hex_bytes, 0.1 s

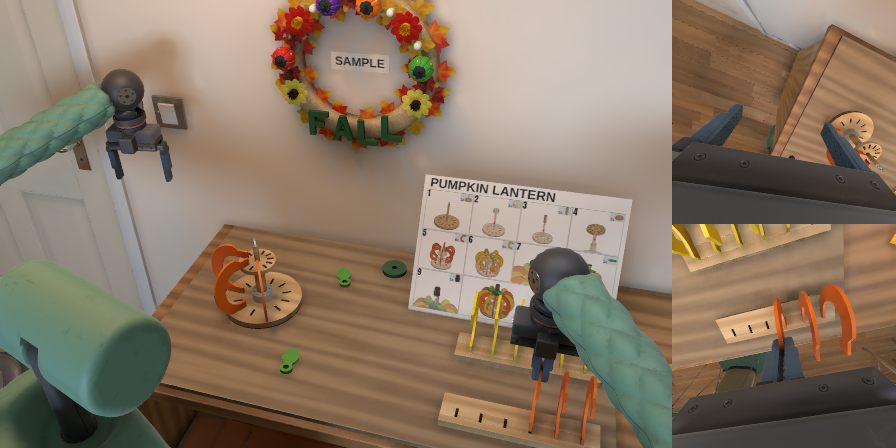R 304 857 776, 0 100 0, 95 0 -32, 4. L -480 757 1327, 0 100 0, 99 0 -17, 110. Camera 1022, -3 57 82, 100 5 0

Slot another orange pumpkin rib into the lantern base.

83D7457478047FD8B3FF87F47FE7F7800800800000
